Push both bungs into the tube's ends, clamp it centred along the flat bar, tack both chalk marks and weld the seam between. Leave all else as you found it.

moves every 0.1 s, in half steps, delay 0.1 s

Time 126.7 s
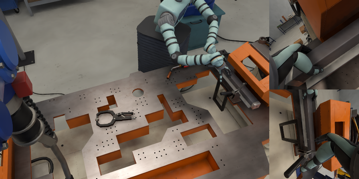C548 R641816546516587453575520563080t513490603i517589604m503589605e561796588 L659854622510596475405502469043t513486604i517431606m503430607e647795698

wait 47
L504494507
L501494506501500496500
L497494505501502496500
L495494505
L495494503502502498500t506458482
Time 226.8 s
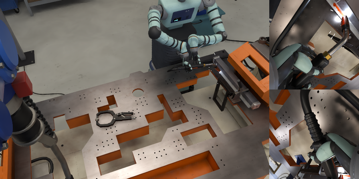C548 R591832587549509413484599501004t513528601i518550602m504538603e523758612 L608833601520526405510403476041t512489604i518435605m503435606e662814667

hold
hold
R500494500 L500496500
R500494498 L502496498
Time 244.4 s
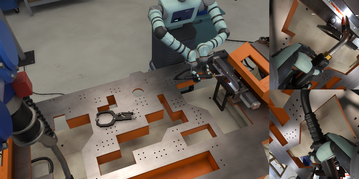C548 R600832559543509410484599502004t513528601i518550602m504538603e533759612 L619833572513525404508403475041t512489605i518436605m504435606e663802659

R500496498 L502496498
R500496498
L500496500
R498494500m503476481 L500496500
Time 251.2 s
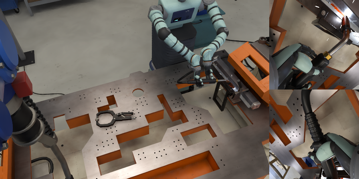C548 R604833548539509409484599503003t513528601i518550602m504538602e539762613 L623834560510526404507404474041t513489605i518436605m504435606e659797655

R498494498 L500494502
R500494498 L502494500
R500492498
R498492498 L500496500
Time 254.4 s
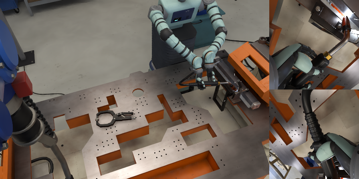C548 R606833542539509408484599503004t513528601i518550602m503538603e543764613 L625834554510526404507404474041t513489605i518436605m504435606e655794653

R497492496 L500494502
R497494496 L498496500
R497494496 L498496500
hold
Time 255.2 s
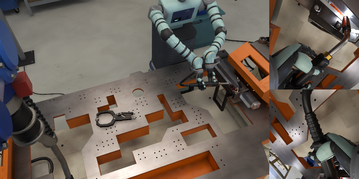C548 R607833540539509408484599503004t513528601i518550602m504538602e544765614 L626834552510526404507404474041t513489605i518436605m504435606e653794652

hold
R497492496 L498494502t502487499i499507499m499505499
Lt501495500i500502500m500502500
R496494501 L499496504t500501500i500499500m500499500
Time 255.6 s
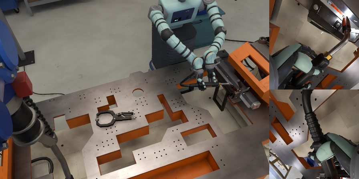C548 R607833540539509408484599503004t513528601i518550602m504538602e545765614 L626834552510526404507404474042t513490605i518435605m504435606e653793652

R496494501 Lt500501500i500499500m500499500
Lt500501500i500498500m500498500
Lt500501500i500498500m500498500
Lt500504499i500494500m500494499
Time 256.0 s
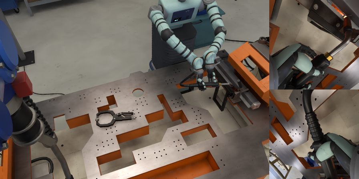C548 R607833539538509408485599503004t514528601i518550602m504538602e545765614 L626834552510526404507404474048t513492605i518433605m504431606e653793652

Lm500494499
Lt500502500m500496499
Lm500499500
Lt500499500m499501500
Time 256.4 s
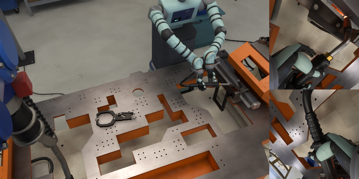C548 R607833539538509408485599503004t514528601i518550602m504538602e545766614 L626834552510526404507404474056t513495604i518428605m504426605e653793652

Lt500499500
L499496504
Rt498525489m503479485 L499498504
L499500504
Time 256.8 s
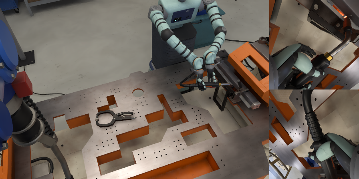C548 R607833539538509408485599503004t514528601i518550602m504538602e545766614 L626834552510526404507404475055t513494604i518428605m503427605e653793652

hold
hold
hold
hold
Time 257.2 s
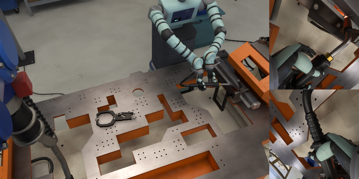C548 R607833539538509408484599503004t514528601i518550602m504538603e545766614 L626834552510526404507404475055t513494604i518428605m503427605e653794652

hold
hold
hold
R495486503 L495488505t500504500i499495500m500496500
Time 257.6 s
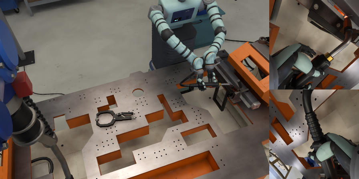C548 R607833539538509408484599503004t514528601i518550602m504538603e545766614 L626834552510526404507404475055t513494604i518428605m503427605e653794652

R491476504 L493480507
R485464507e487472496 L489468508i500496500
R481454508 L486460511
R481450508t497525490m503478484 L485454515
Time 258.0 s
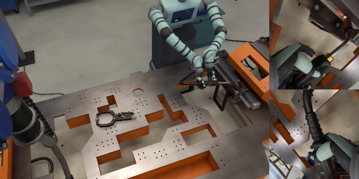C548 R605827541538508408485599503004t514528601i518550602m504538603e542760613 L624829553510526404507404475063t513498604i518423605m503423605e654792652

R483454505 L484454524
R486466503 L485460540
R490478502 L489464555t500503500i500498500m500498500
L494462564t500508500i500493500m500492500
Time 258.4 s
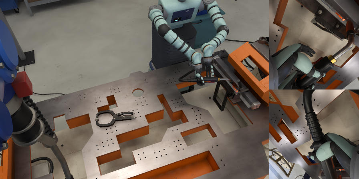C548 R603821541538508408485599503004t513528602i518550602m504538603e539755613 L621820561510526404507404475064t513499604i518422605m503422605e660792653

R494490501 L499458567t500512499i500491500m500488500
L506444560i500492500
R491492506 L514428550i500495499
R479490516502490502500 L523418542
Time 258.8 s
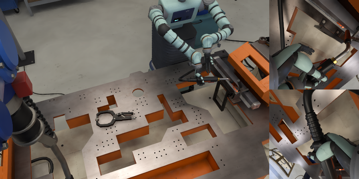C548 R602821542538508408485599503004t513528602i518550602m504538603e538754613 L622809574509526404507403475081t513510603i518412605m503411605e669790656

R465488531504488497500 L527410535e529466502
R448486547503486495500 L533410532500496500500
R436488558505486495500 L540416529500492500500
R435490564507490493500m503477482 L551422520500488500500
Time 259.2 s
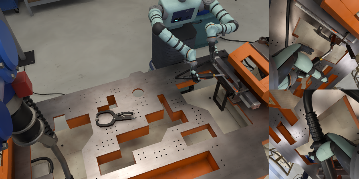C548 R593819551541509409490599505004t513528602i518550602m504538603e524750613 L630791581512526404508403475081t513510603i518411604m503411605e677782658

R440492569510494490500 L562428514502484500500
R455498572516500487500 L572432512502480500500
R470506573521510484500 L575434509500478500500
R482512575527518482500 L577436509500478500500
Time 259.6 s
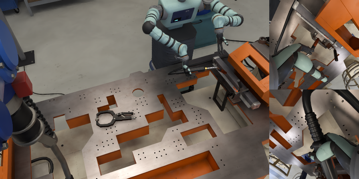C548 R583820566536514408503599516004t513528602i518550602m504538602e510749616 L646776583525526407511404476081t513510603i518411604m503411605e684771661

R489514578531522482500 L577440509500478500500
R493514579533526479500 L571442510500480500500
R495514578532528477500e496502501 L563446510500482498500
R499514576530530476500e504506499 L546460507500486498500
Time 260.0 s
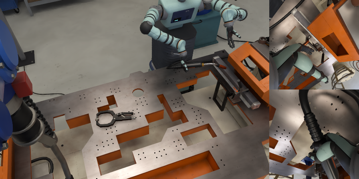C548 R580825583520530407524591534003t511528601i518550602m504538602e508749616 L662764585538526412515404478081t513510603i518411604m503411605e689762665

R506514570530530476500 L530474506500492500500
R515512564528532476500 L513484506498496500500
R520510559526534475500
R525510554523534473500
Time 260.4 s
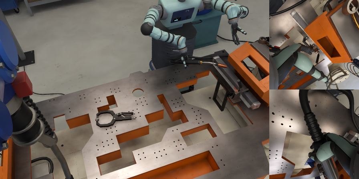C548 R583829596502546411550576541004t511528601i518550602m504538602e510752615 L667761585542526413516404479081t513510603i518411604m503411605e690760666

R527510554523532473500
R527508552521534473500m503478484
R526506550521534473500
R525502546521534473500
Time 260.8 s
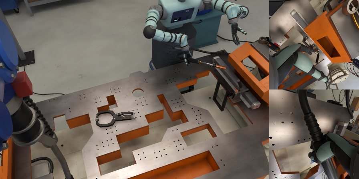C548 R588832607490560421574558535004t511528601i518550602m504538602e515758613 L666761585542526413516404479081t513510603i518411604m503411605e690760666

R524498540521536473500
R525492532519538474500
R523486524518538476500
R523484522518538476500t500525489m503477482
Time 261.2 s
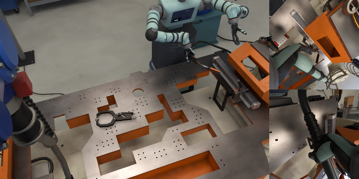C548 R593833614480574436591538517004t511528601i518550602m504538602e518762612 L666761585542526413516404479081t513510603i518411604m503411605e690760666

R523482522518538476500
R522482520518538476500
R520482518518536476500
R520482518518538476500t501525490m503477482
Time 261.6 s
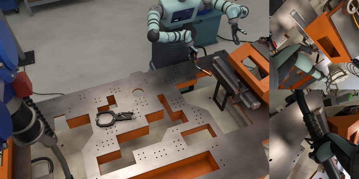C548 R598831618477585453597522492003t510528601i518551602m504538602e521765612 L667761585542526413516404479081t513510603i518411604m503411605e690760666

R520482520520538476500e510506498
R520480520520538476500m503478484e508506498
R520480520520540476500e508510498
R520482520520540476500e508512500
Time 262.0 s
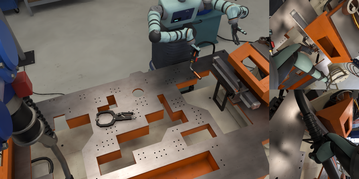C548 R603828622480594473593509465004t510528601i518551602m504538602e524766612 L667761585542526413516404479081t513510603i518411604m503411605e690760666

R520482518520540476500t503526489m503477482e508512500
R522482520517540474500e512512500
R527484523517540474500e520514500
R539486523515540475500m503478484e535516501
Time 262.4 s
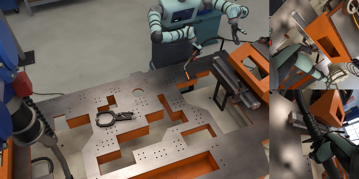C548 R608826627492599491579501439004t511528601i518551602m504538602e528768612 L666761585542526413516404479081t513510603i518411604m503411605e690760666

R550486527513542475500e552516504
R559486529513544475500e565516508
R564486532513544475500e569514511
R565486532513542475500t505525490m503479485e572514514
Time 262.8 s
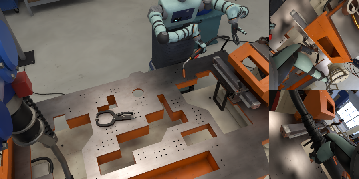C548 R622825634508600502555498417004t509528601i518551602m503538603e542771613 L667761585542526413516404479081t513510603i518411604m503411605e690760666

R565486532511544475500e573512520
R561488531511542475500e570512523
R554488528510538478500t507525490e560508523
R539490521507528482500m503477482e543508520
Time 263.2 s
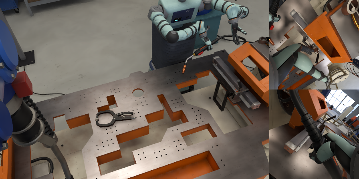C548 R636824640524597506528499404004t511528601i518551602m503538603e558773618 L667761585542526413516404479081t513510603i518411604m503411605e690760666

R523488514504518487500e525504513
R508490509503510493500e511504506
Rt504526489m503478484e502504502
hold
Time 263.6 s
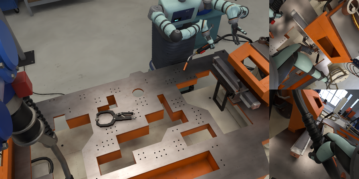C548 R640824642530595507519501402004t511528601i518551602m504538602e562774620 L667761585542526413516404479081t513510603i518411604m503411605e690760666

hold
Rt506526489i499498500m503477481
Rm503476480
L494494501
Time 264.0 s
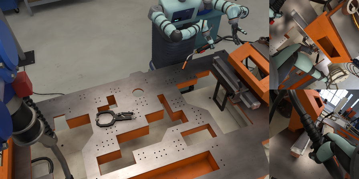C548 R640824642529596507520501402003t511528601i517551603m504536601e562774620 L667761585542526413516404479081t513510603i518411604m503411605e690760666

Ri500497499m503478483
Rm503479484
R498492500497502496500 L496496503
hold
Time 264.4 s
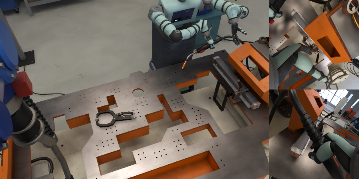C548 R640824642529595507520501402003t512528601i517550602m504536601e562774620 L666761585542526413516404479081t513510603i518411604m503411605e690760666

hold
hold
hold
hold
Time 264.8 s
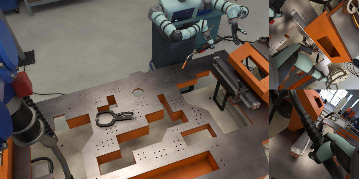C548 R640824642529595507520501402003t512528601i517550602m504536601e562774620 L666761585542526413516404479081t513510603i518411604m503411605e690760666

hold
hold
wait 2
R486498503498498500500
R474506503495494505500t506526489i500499500
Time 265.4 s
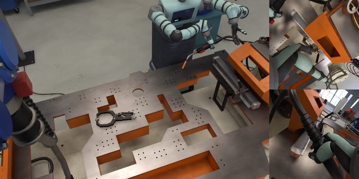C548 R640824642529596507520501402003t512528601i517550602m504536601e561774620 L666761585542526413516404479081t513510603i518411604m503411605e690760666

R458518502492490512500
R442528505491484518500
R432534507490480522500
R430538506490480522500
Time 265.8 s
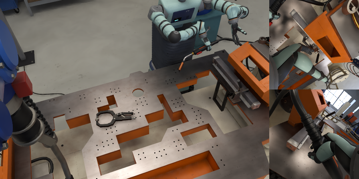C548 R630831642516599505531499405003t514528601i517550603m504536601e556775618 L666761585542526413516404479081t513510603i518411604m503411605e690760666

R430540506490480522500
R432540505490480522500
R437540502492488520500
R447540500493496514500i500498499m503480485
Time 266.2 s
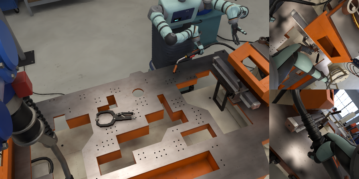C548 R614842643498600499545500411003t514528601i517550603m504536601e550779616 L666761585542526413516404479081t513510603i518411604m503411605e690760666

R460538494495506507500
R469538490498514502500
R479532488498518500500
R486524491498520498500
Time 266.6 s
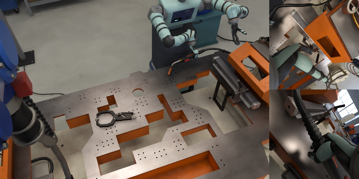C548 R606852641492600497540501408002t514528601i517549602m504536602e547784617 L666761585542526413516404479081t513510603i518411604m503411605e690760666

R493518493498518498500
R497512495500516498500t502526489i500499500m503480486
R499504496500514498500
R500502498t501520492m502486491
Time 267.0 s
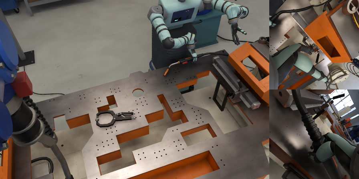C548 R605857639492600498528501404003t514528601i517550602m504537602e548787618 L666761585542526413516404479081t513510603i518411604m503411605e690760666

R500500500500504498500t501507498i500499500m501494496
Rt501499500i500501500m500500499
Rm500500499
Rt502500500i500502500m500500499
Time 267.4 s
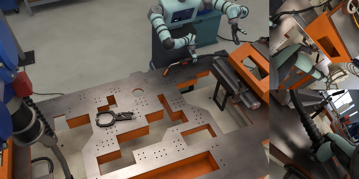C548 R605858639492600499526501404008t513524602i517551602m503539603e548788618 L666761585542526413516404479081t513510603i518411604m503411605e690760666

Rt502500500i500502500m500500499
Rt501497500i500507501m500505499
R498492502498502500500t501489502i500518503m500519501
Rt500481502i500527502m500532500
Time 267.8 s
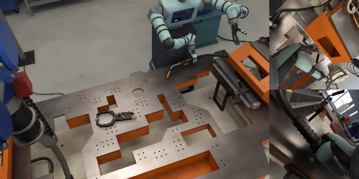C548 R605858639492600499526501403018t514520602i518556603m503545603e549788618 L666761585542526413516404479081t513510603i518411604m503411605e690760666

Rt500475501i500524501m501535498
Rt499487500i500513500m503529495
Rt499497500i500502500m501509500
Rt499503500i500497500m500497502
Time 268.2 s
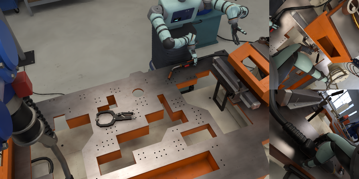C548 R605857639492600498525500403072t513498604i518582605m504585602e549788618 L666761585542526413516404479081t513510603i518411604m503411605e690760666

R498492500i500495500m499492503
R498484502i500497500
R498476502e501480496
R498468500e501474494
